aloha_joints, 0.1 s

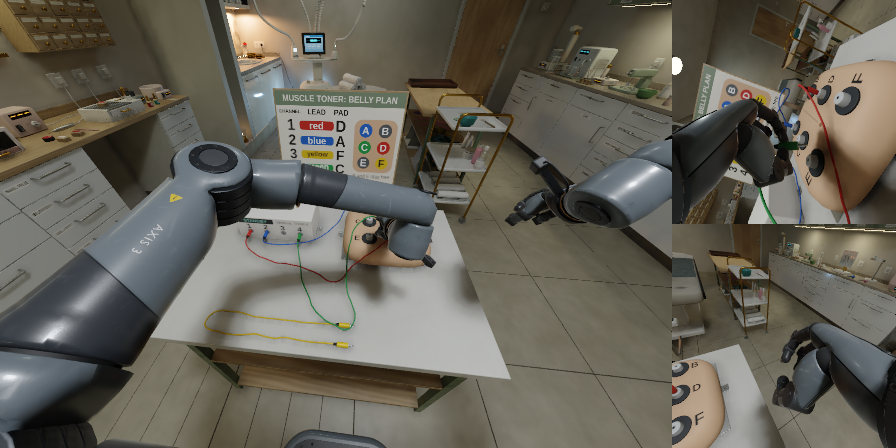R joints 93 107 -92 113 -112 52 -84, 577 -363 258, 38 27 -89, 64 -76 4, 9, tips 17 28 108, 26 64 108, 6 43 75, -13 40 66. L joints 97 22 -92 82 -144 79 -110, 629 -71 148, 43 41 -80, -89 31 -33, 0, tips 17 -35 107, 25 -56 108, 6 -45 63, -14 -43 56. Torso joints 572. Base. Head 6 42. Camera 134 9 594, 74 8 -67, 10 -99 0
[1.698, 0.375, -1.612, 1.431, -2.519, 1.372, -1.917, 0.00, 0.017, -0.035, 0.107, 0.025, -0.056, 0.108, 0.006, -0.045, 0.063, -0.014, -0.043, 0.056, 1.626, 1.865, -1.609, 1.971, -1.956, 0.914, -1.457, 0.10, 0.017, 0.028, 0.108, 0.026, 0.064, 0.108, 0.006, 0.043, 0.075, -0.013, 0.040, 0.066, 0.572, 0.000, 0.000, 0.000, 0.104, 0.733]

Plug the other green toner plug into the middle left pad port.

[1.701, 0.362, -1.666, 1.317, -2.589, 1.260, -2.036, 0.00, 0.019, -0.046, 0.102, 0.024, -0.046, 0.102, 0.006, -0.045, 0.064, -0.013, -0.043, 0.056, 1.627, 1.864, -1.609, 1.971, -1.956, 0.915, -1.458, 0.10, 0.017, 0.028, 0.108, 0.026, 0.063, 0.109, 0.006, 0.043, 0.075, -0.013, 0.040, 0.066, 0.572, 0.000, 0.000, 0.000, 0.103, 0.733]
